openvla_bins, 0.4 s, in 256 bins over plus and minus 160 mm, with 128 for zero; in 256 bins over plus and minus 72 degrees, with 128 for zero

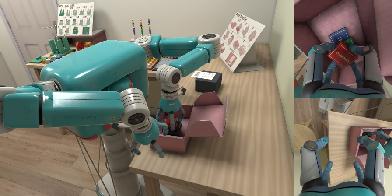R 15 141 674, 22 56 80, 81 -56 16, 89, tips 0 -52 123, 51 0 123, 0 51 123, -51 0 123. L 99 100 867, 10 85 52, 99 -10 -3, 45, tips 0 29 123, 34 0 123, 0 -30 123, -35 0 123. Base. Camera 609, -11 -84 -52

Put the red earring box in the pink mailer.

128 128 128 128 128 128 181 128 128 128 128 128 128 128 128 128 128 128 128 129 135 132 128 128 128 61 128 128 128 128 128 128 128 128 127 128 128 128 128 128 128
